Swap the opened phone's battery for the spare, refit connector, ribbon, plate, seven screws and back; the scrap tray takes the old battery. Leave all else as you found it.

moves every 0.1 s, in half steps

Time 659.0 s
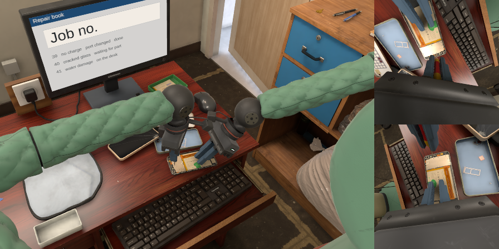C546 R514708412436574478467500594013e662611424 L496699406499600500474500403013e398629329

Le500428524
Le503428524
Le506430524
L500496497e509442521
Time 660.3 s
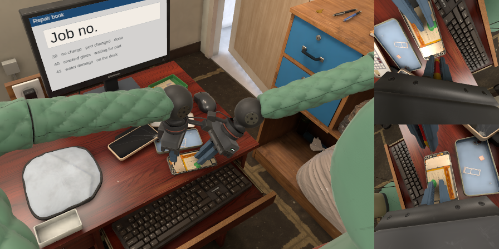C546 R514708412436574478467500594013e662611424 L496699406500600500474500403013e398610334

hold
L500500497
L500500497
hold
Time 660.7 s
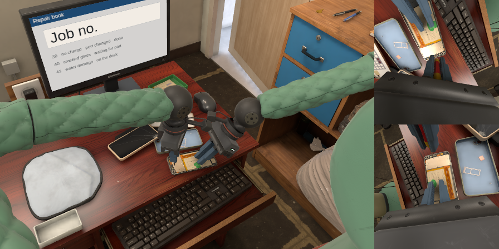C546 R514708412436574478467500594013e662611424 L496699406500600500474500403013e398610334

hold
L498498499
hold
L500500497
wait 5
L500502497500500503500
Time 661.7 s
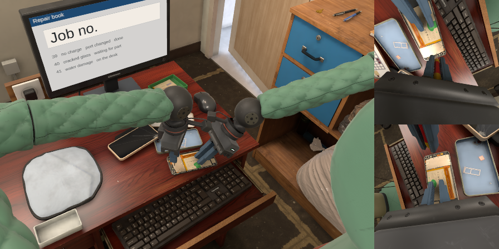C546 R514708412436574478467500594013e662611424 L496700406500600500474500403013e398610334

hold
hold
hold
L498498499
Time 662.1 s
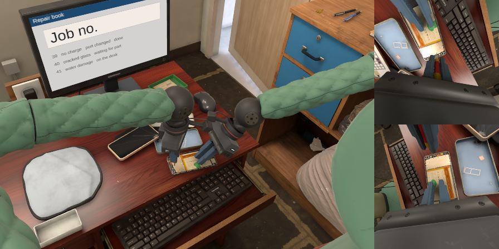C546 R514708412436574478467500594013e662611424 L496700406499600500474500403013e399610334

L498496499500498497500
hold
L500498497500500500500
hold
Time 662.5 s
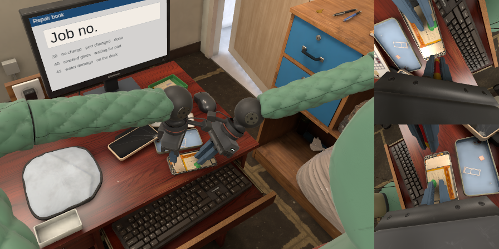C546 R514708412436574478467500594013e662611424 L496700406500600500475500403013e398610334

L500500497
hold
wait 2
L498502499502546501500e506492508
L498504499503592500500
